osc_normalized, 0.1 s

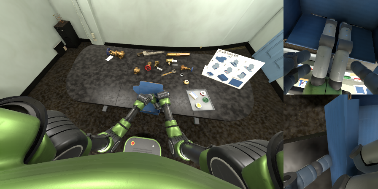R 474 -124 772, 2 24 -97, 7 97 24, 3, tips 0 -5 142, 12 15 145, -12 15 145. L 476 -114 845, -6 -68 -73, 99 3 -11, 60, tips 0 39 146, 12 -38 147, -12 -38 146. Base. Camera 100 8 1644, 50 6 -87, 13 -99 0

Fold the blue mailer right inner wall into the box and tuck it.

[0.000, 0.000, 0.000, 0.000, 0.000, 0.000, 1.00, 0.000, 0.000, 0.000, 0.000, 0.000, 0.000, 0.000, 0.000, 0.000, -0.005, -0.001, -0.020, 0.000, 0.000, 0.000, 0.05, 0.000, 0.000, 0.000, 0.000, 0.000, 0.000, 0.000, 0.000, 0.000, 0.000, 0.000, 0.000]
